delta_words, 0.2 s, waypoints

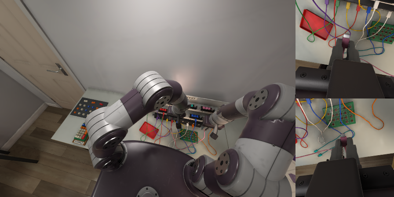R 354 655 249, 0 100 7, 97 1 -24, 11. L 160 658 320, -3 99 14, 97 6 -23, 13. Base. Camera 909, 0 81 59, 100 0 0

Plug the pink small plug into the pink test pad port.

R right 50 down 5 near 5 tipright 1 close 11 L right 58 down 6 near 7 tipright 1 close 13 B500500500
